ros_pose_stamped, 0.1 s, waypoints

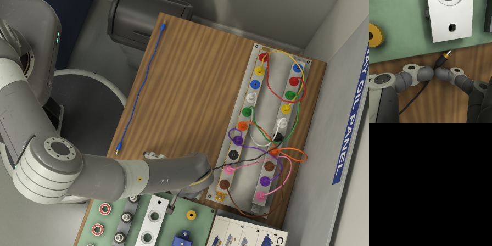R 512 -229 -4, -15 -3 -99, -91 40 12, 1, tips 0 -7 158, 30 122 159, 0 17 160, -30 124 157. Base. Camera 543 -364 1408, -2 23 -97, 99 10 0
pose: {position: {x: 0.5116, y: -0.2286, z: -0.0038}, orientation: {x: 0.549, y: -0.832, z: -0.028, w: 0.071}}
gripper: {position: 0.0006}
thumb: {thumb_x: 0.0000, thumb_y: -0.0072, thumb_z: 0.1576}
index: {index_x: 0.0303, index_y: 0.1222, index_z: 0.1592}
middle: {middle_x: 0.0000, middle_y: 0.0168, middle_z: 0.1597}
ring: {ring_x: -0.0303, ring_y: 0.1244, ring_z: 0.1572}
base: {forward: 0.0000, left: 0.0000, turn_left: 0.000}

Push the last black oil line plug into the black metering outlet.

pose: {position: {x: 0.5105, y: -0.2308, z: -0.0040}, orientation: {x: 0.554, y: -0.829, z: -0.026, w: 0.071}}
gripper: {position: 0.0004}
thumb: {thumb_x: 0.0000, thumb_y: -0.0070, thumb_z: 0.1568}
index: {index_x: 0.0303, index_y: 0.1200, index_z: 0.1609}
middle: {middle_x: 0.0000, middle_y: 0.0112, middle_z: 0.1580}
ring: {ring_x: -0.0303, ring_y: 0.1186, ring_z: 0.1620}
base: {forward: 0.0001, left: 0.0000, turn_left: -0.001}
